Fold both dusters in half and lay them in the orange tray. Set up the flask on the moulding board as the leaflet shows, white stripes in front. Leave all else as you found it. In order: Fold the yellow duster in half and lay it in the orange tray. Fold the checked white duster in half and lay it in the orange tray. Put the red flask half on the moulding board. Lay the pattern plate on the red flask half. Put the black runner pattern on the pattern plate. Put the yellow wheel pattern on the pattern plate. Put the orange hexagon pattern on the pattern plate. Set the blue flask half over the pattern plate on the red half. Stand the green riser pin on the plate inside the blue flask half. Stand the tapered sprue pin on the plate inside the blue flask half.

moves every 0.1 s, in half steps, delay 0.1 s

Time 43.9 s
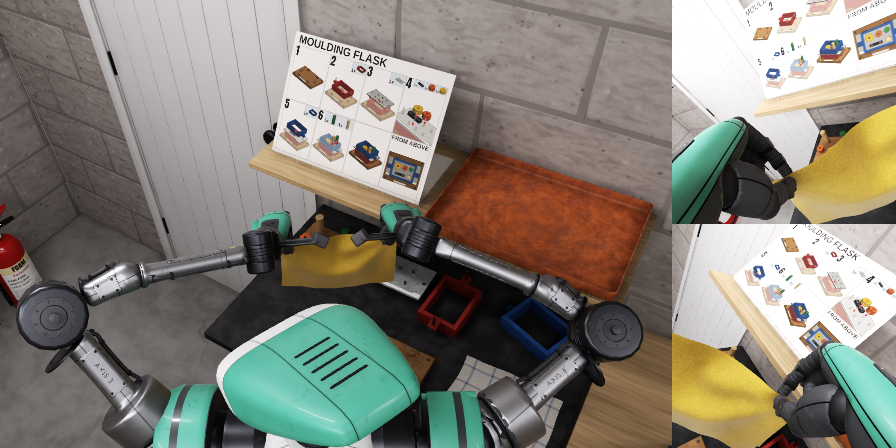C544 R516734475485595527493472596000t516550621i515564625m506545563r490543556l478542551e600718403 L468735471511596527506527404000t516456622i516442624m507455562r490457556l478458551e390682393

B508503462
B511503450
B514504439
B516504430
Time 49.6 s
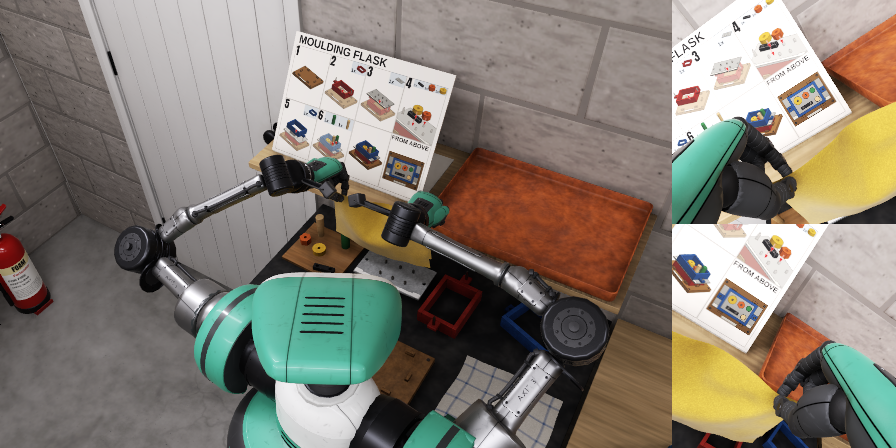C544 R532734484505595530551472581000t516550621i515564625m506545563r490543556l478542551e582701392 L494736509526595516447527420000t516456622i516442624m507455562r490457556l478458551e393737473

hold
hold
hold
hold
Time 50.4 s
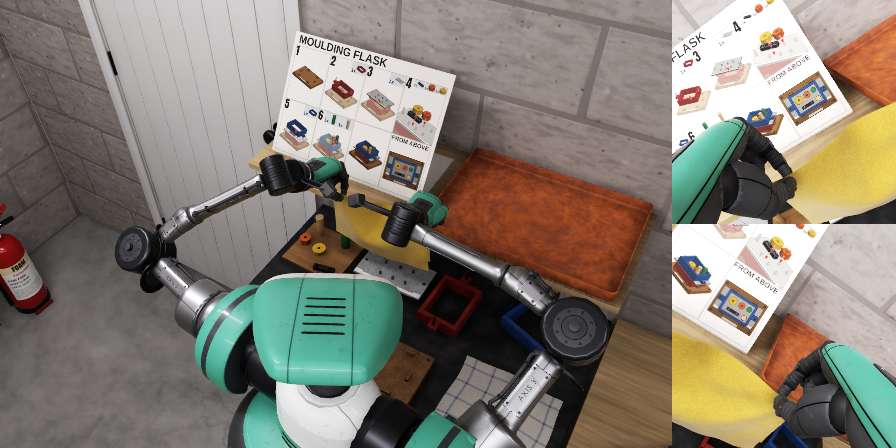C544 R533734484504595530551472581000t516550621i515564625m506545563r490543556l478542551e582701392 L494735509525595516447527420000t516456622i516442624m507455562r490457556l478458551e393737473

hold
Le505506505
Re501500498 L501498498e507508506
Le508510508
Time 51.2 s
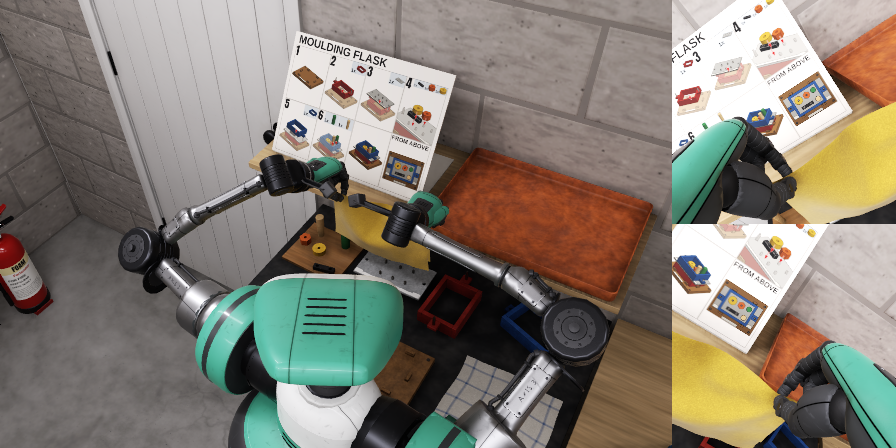C544 R533734484504595530551472581000t516550621i515564625m506545563r490543556l478542551e582701392 L494735509525595516447527420000t516456622i516442624m507455562r490457556l478458551e394738474

hold
hold
hold
hold
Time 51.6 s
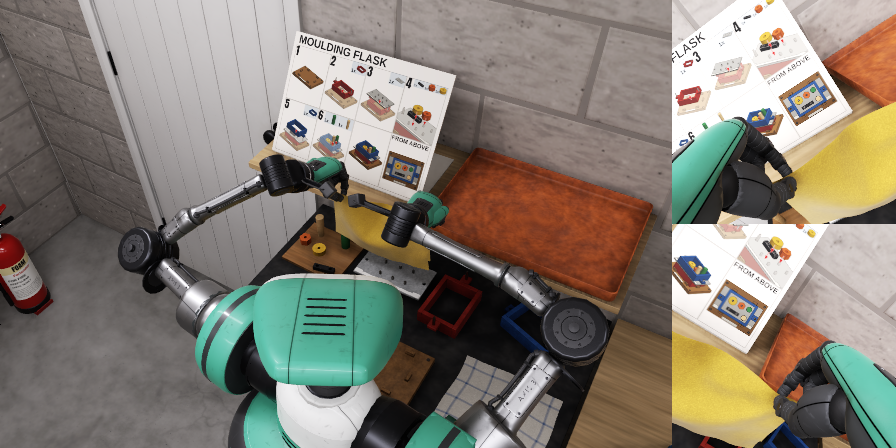C544 R533734484504595530551472581000t516550621i515564625m506545563r490543556l478542551e582701392 L494735509525595516447527420000t516456622i516442624m507455562r490457556l478458551e394738474

hold
hold
Le507508506
Le513520512
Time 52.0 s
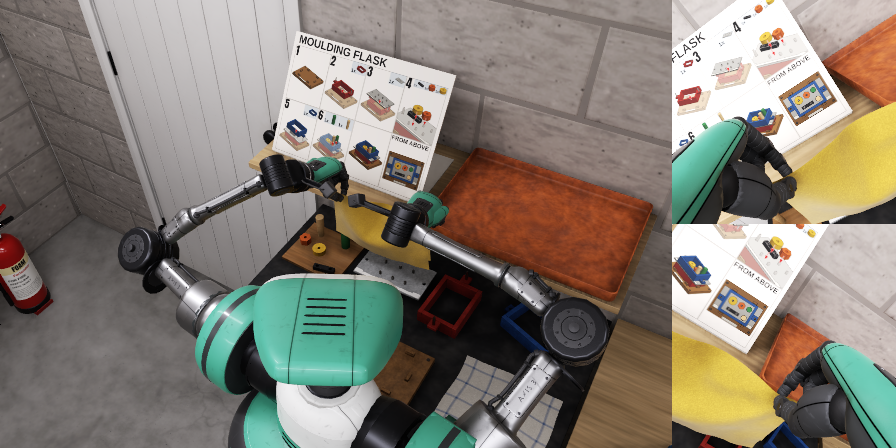C544 R533734484504595530551472581000t516550621i515564625m506545563r490543556l478542551e582701392 L494735509525595516447527419000t516456622i516442624m507455562r490457556l478458551e395739475

Le522532519
Le527542522
Le533546524
R502498499 L502500499e539548525
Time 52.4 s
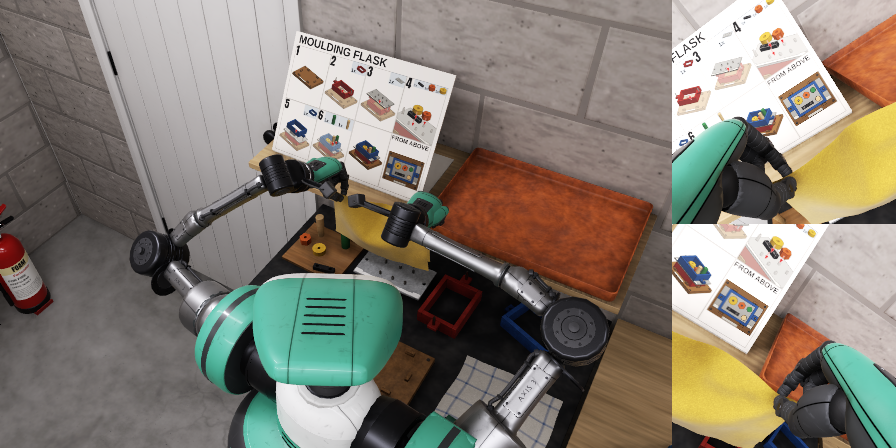C544 R533734484504595530551472581000t516550621i515564625m506545563r490543556l478542551e582701392 L494735509525595516447528420000t516456622i516442624m507455562r490457556l478458551e398744477

R520498487 L518500486e537522525
R543500472 L541500472e543502531
R569500455 L568498457e575498546
R589500442502500501500 L588498444
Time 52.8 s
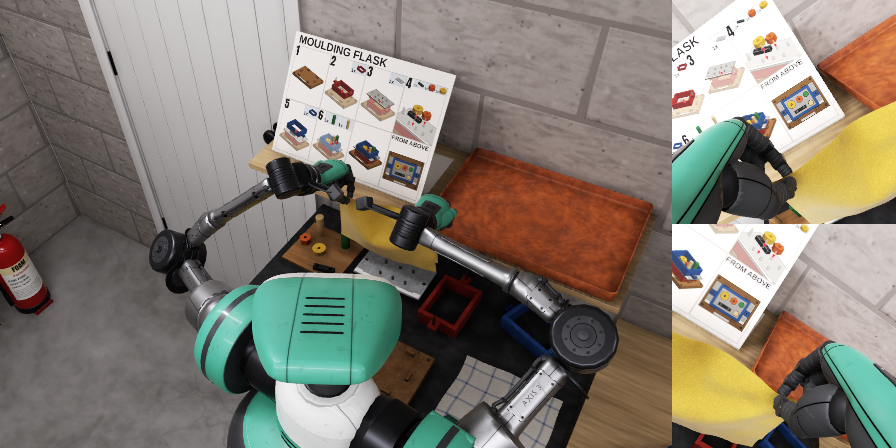C544 R538734481505595530551472581000t516550621i515564625m506545563r490543556l478542551e585702388 L499735506525595516448528419000t516456622i516442624m507455562r490457556l478458551e406750483

R601500437 L599498436502500501500e618492554
R601500437 L601500437502500499500e609474541
R598500438 L598498438e597458531
R594500437501500498500 L594500437e594448522
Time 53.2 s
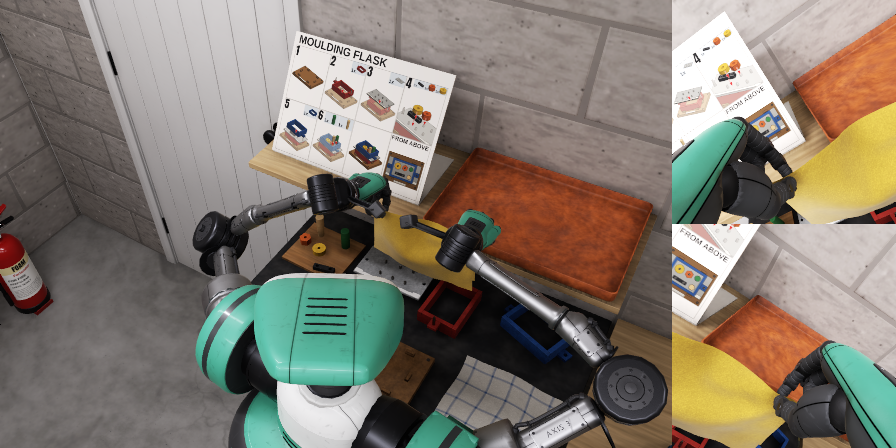C544 R560734467505595531551471581000t516550621i515564625m506545563r490543556l478542551e599709365 L521735492526595517448529420000t516456622i516442624m507455562r490457556l478458551e432746494

R596500437 L594500437502500499500e602454514
R596500437 L596500439e609466505
R599500442502500501500 L597500444
R597500450502500499500 L593500451e598474490
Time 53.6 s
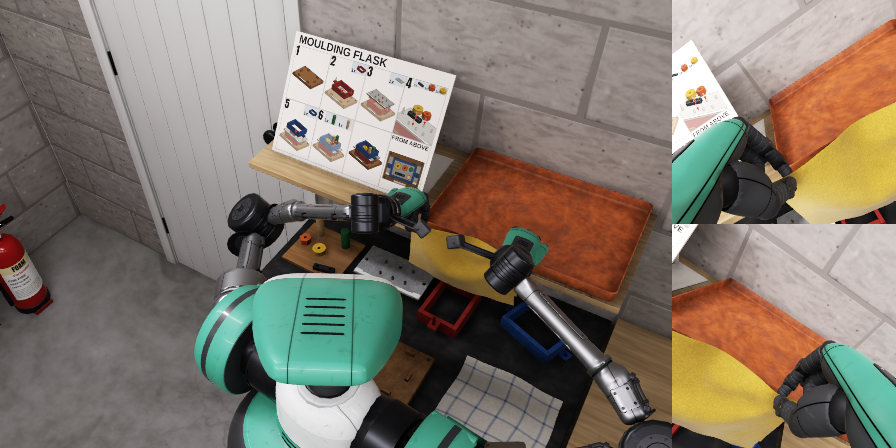C544 R580734455505594532551470580000t516550621i515564625m506545563r490543556l478542551e602718345 L540735480526595518448530420000t516456622i516442624m507455562r490457556l478458551e454738496

R587500472 L585502472502502499500e565464489
R575500498 L575500500503500497500e538460490
R564500530502500499500 L562500532503500497500e521478493
R558504553 L555502557e511496497
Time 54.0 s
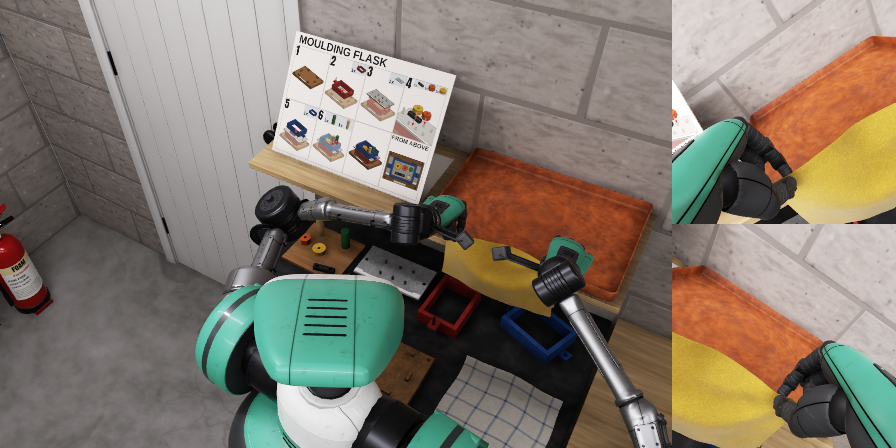C544 R596734453506594533551468580000t516550621i515564625m506545563r490543556l478542551e602723338 L555735478527594520448531420000t516456622i516442624m507455562r490457556l478458551e465731493

R553506571503502497500 L551504572503502497500
R551504577503502497500 L550504580
R549506578 L548508580503500497500
R549506576502500499500 L546508579
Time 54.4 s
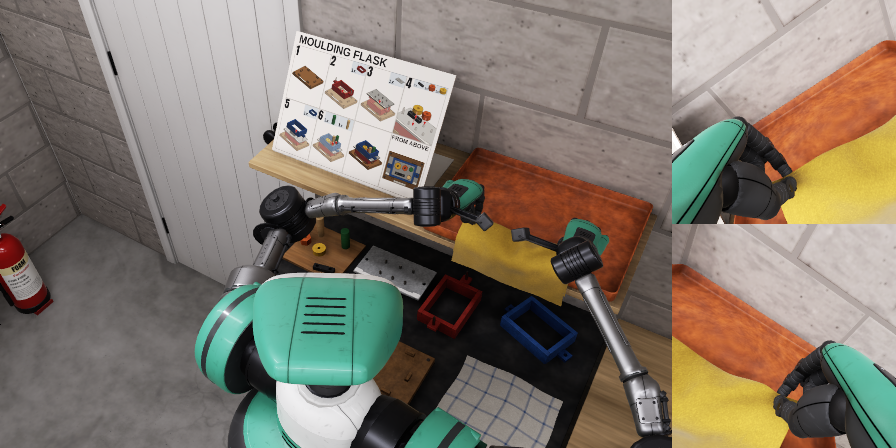C544 R606735465507594534551467580000t516550621i515564625m506545563r490543556l478542551e603722346 L565736491527594521448533421000t516456622i516442624m507455562r490457556l478458551e466732493

R548510575 L545512577
R546512573 L543514576
R544514572e493496562 L544514574e518502495
R544514572 L543514576e519500493
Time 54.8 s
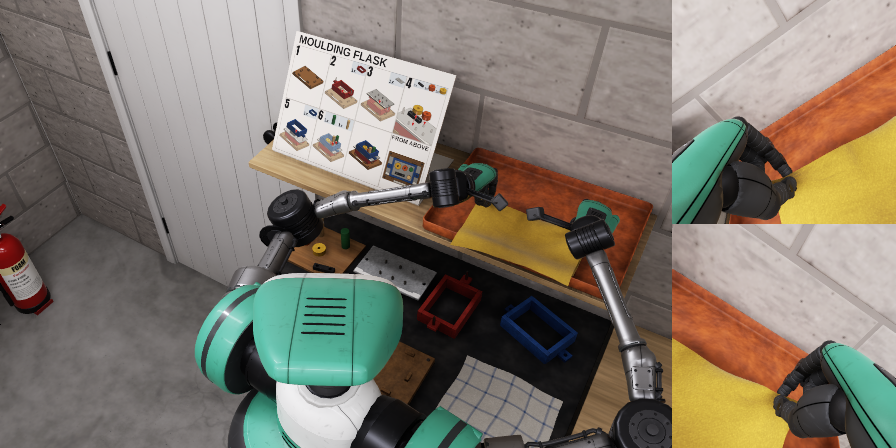C544 R617738482507594535550467580000t516550621i515564625m506545563r490543556l478542551e603721363 L576739508528594521449533421000t516456622i516442624m507455562r490457556l478458551e471734492

R544514572 L544514574
R544514572 L542516574
R541514568503500497500 L541518569
R539516563 L538518565
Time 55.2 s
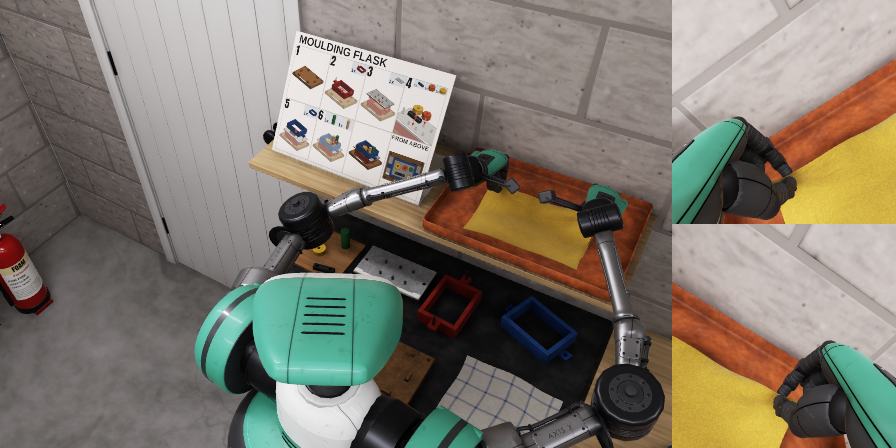C544 R625740495507594535550467580000t516550621i515564625m506545563r490543556l478542551e601722374 L584741520528594521449533421000t516456622i516442624m507455562r490457556l478458551e476734490

R533516553 L531518554
R525518544 L525518544
R519516536 L520520539
R518518532 L518520534
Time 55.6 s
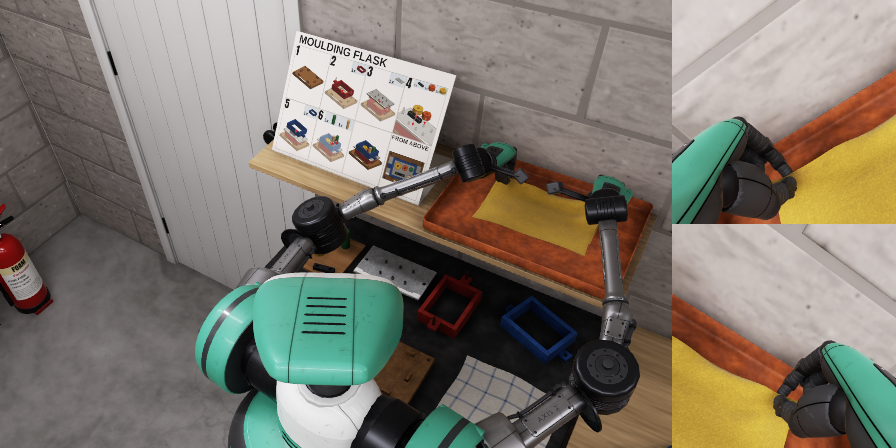C544 R631745506508593535550466580000t516550621i515564625m506545563r490543556l478542551e595725388 L591746531528594521449533421000t516456622i516442624m507455562r490457556l478458551e484735486

R513510522 L511514522
R506506510500502500500 L504506509
L499500502
hold
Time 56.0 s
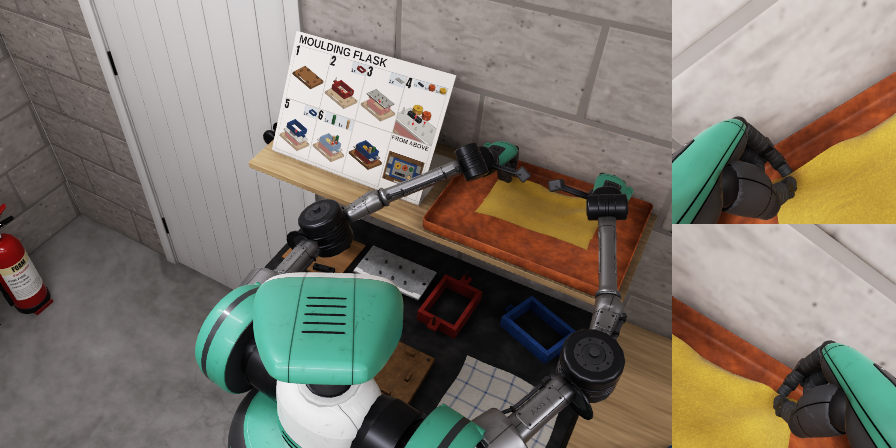C544 R633747509508593535551466579000t516550621i515564625m506545563r490543556l478542551e593726392 L592748534529593521449534421000t516456622i516442624m507455562r490457556l478458551e486735485

hold
hold
R500496500 L500498500
R500494500t500500499i501492497m500500502r500500501l500500501 L500494500t500497498i501507497m500500502r500501501l500500501
R498492499t499482503i500503500m500499505r500499504l501497503 L499492498t500513502i500493501m500503504r500502504l500500503
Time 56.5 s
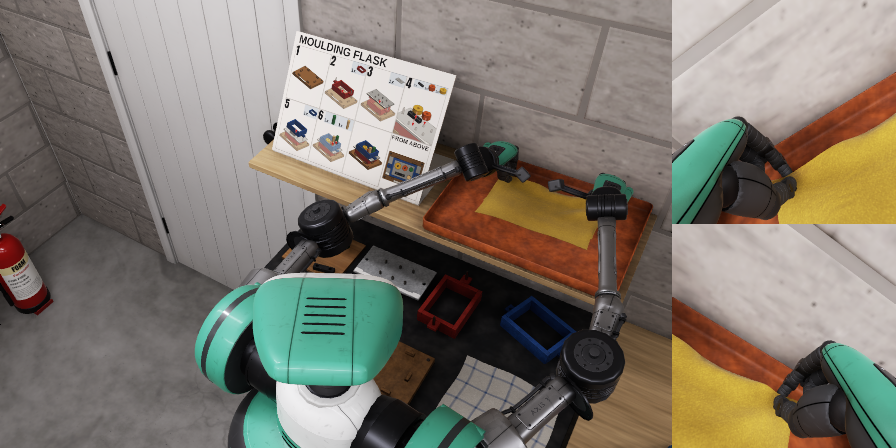C544 R633746508508593535551466579000t516550621i515564624m506545563r490543556l478542551e593725392 L592748534529593521449534421000t516456622i516442624m507455562r490457556l478458551e486735484

R497494497t499468504i500514501m500499509r500498508l501498507 L499492498t499527502i499481501m500501509r500501506l500501505
R499492498t499467503i499517502m500499506r500499505l501498507 L499494498t499529502i499478501m499501510r500502508l501502507
R499492498t499479501m500500503 L498492499t499519501i499485501
R497488497m500500504r500500502 L497488497t500508500l501501503
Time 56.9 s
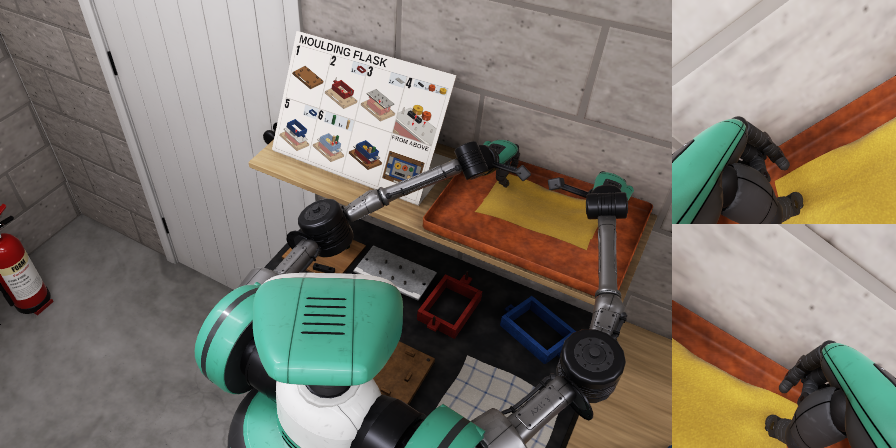C544 R633745508508593535551466579026t515519625i515577626m506543571r490541563l479539558e593725392 L592746534529593521449534421027t515482624i515423625m506457572r490459563l478460557e486734484

R494482492l500500501 L494480492r500500502
R488460482t500499500r500500502l500500501 L489458480e486476504
R480442467r500500502 L480440467l500500501e481474507
R466442445 L465442447e469480516
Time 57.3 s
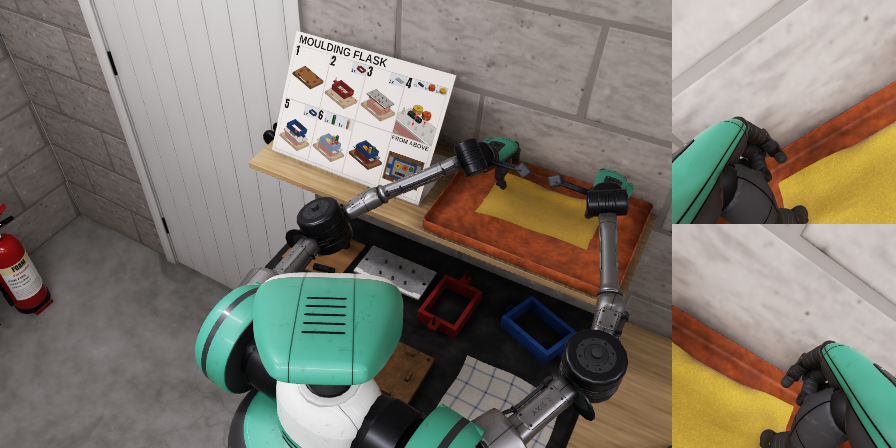C544 R632739506508593535551466579032t515514625i515579626m506543574r490541564l478539559e595722388 L591741532529593522449534421032t515486624i515420626m506457574r490460566l479461559e484731485

R454458425498500501500r500499501 L451460428498500501500
R446478410497500503500 L444478412497500503500
R439490404495498505500 L437488404495500503500
R437496399 L436494401495500503500e455502519
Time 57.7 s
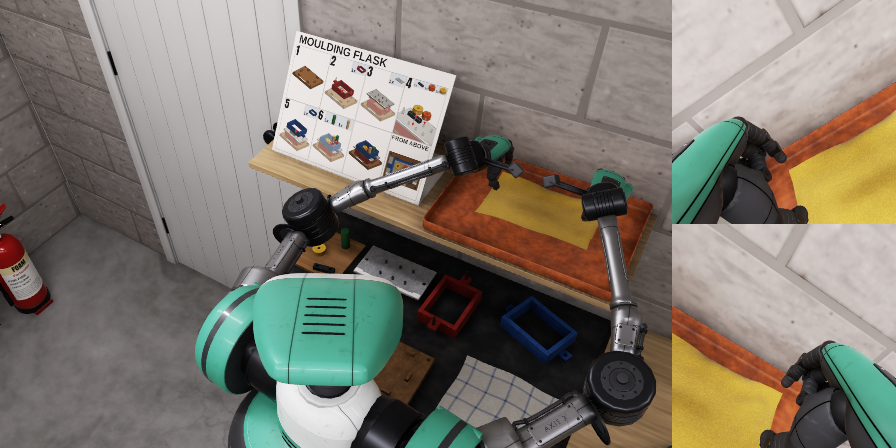C544 R622732491508593535551466579032t515514625i515579626m506543574r490540566l478539559e601719370 L581733517528594521449533421032t515486624i515420626m506457574r490460566l479461560e475731490

R437496399495500505500 L434496401495500505500e461498514
R435496397495500505500 L435496399495500505500e468494510
R435496397 L435496399495502505500e475498508
R435496399495498505500 L435496399495502505500e482498505
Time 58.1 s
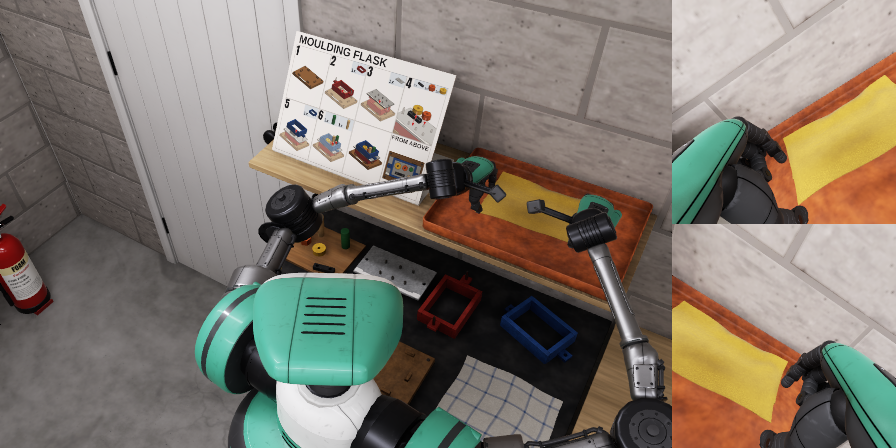C544 R611731473506594533552469580032t515514625i515579626m506543574r490540566l478539559e603719356 L569732499527594519448531420032t515486624i515420626m506457574r490460566l479461560e469731492

R438498402493498504500 L436498401493500504500e489496503
R444508410493500504500 L442508409493500504500e489488501
R452526420493500504500 L452526418492500506500e487480501
R463550438490498506500 L468552435492500506500e481476501
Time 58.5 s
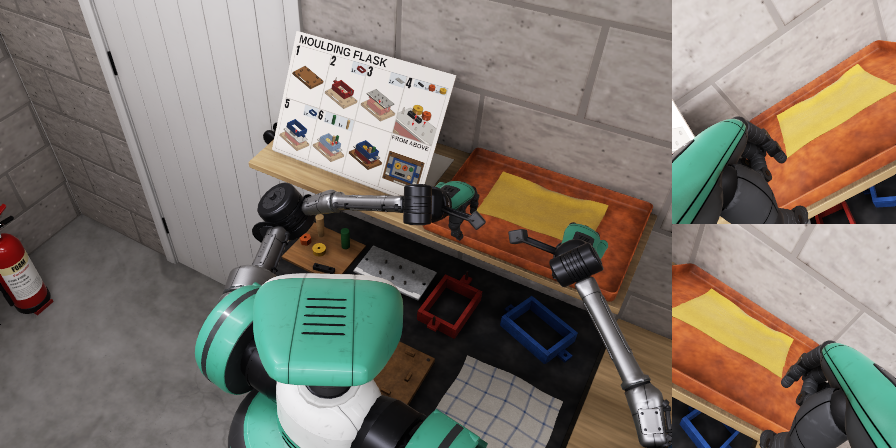C544 R598732451505595530552472581032t515514625i515579626m506543574r490540566l478539559e602723337 L555733478525596515447527419032t515486624i515420626m506457574r490460566l479461560e464729493

R477576456490498507500 L482578453490500507500e485492502
R489600472487500509500e496526470 L496600470487500509500
R499614483487500509500 L505612481487500509500
R506616487487500509500 L511616484490500507500
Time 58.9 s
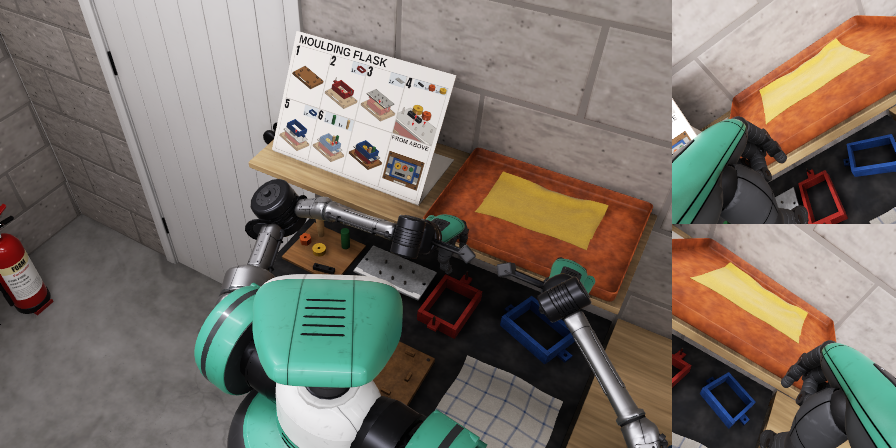C544 R593745443501597524553479582032t515514625i515579626m506543574r490540566l478539559e601727331 L551747469521597510447520418032t515486624i515420626m506457574r490460566l479461560e462729494

R508618486488500507500 L513618485490500507500
R512614487490500507500 L516616486490500507500
R516614488490500507500 L520616489490500507500e511548497
R522616489490500506500 L522616489490500506500e512544495
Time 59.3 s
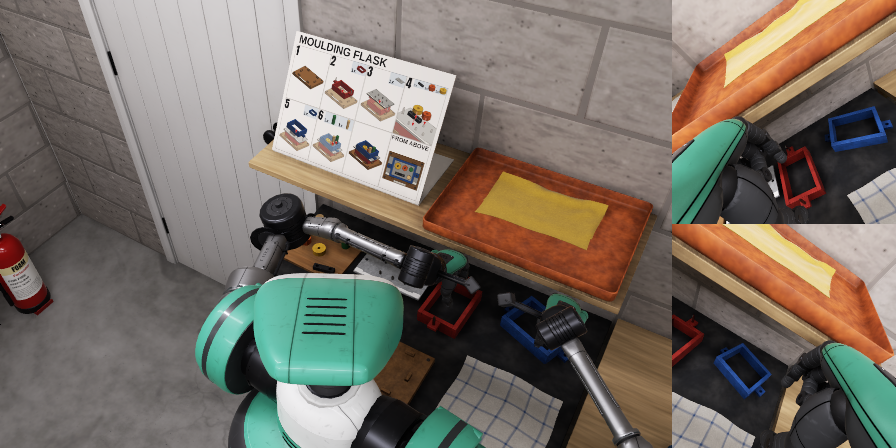C544 R595769440496599516553489584032t515514625i515579626m506543574r490540566l478539559e601733328 L554770466516599503446511416032t515486624i515420626m506457574r490460566l479461560e465740494

R522616487490500506500 L522616489490500506500
R519616483493500504500 L518616486492502506500
R515612477495500505500 L516614481493502504500e513566485
R510610470495502503500 L509612475e511564482
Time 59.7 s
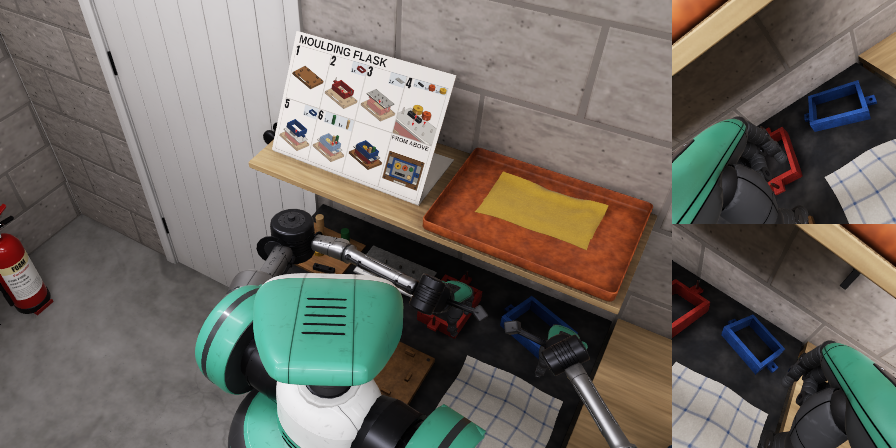C544 R599795437491599509554497584032t515514625i515579626m506543574r490540566l478539559e601739327 L558797463511599495445502417032t515486624i515420626m506457574r490460566l479461560e468753491

R506608462 L505610468498502501500e511556482
R502608455500502500500 L499608465e512550480
R499606452500504500500 L498606462500504500500e510550478
R497604458 L495604465e506548479
